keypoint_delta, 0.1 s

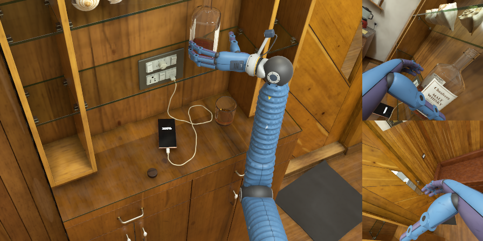R 767 777 763, -59 30 75, 81 27 52, 116, tips 15 -27 139, 23 111 142, 6 111 142, -11 111 137. L 125 905 1090, -43 14 89, 90 0 43, 116, tips 15 27 139, 23 -111 142, 6 -111 142, -10 -112 137. Camera 1331, 3 76 64, 100 -3 0

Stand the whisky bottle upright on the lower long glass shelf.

R501500500499500499499500499 L521495458499501500499501500t500500500i500499499m500500500
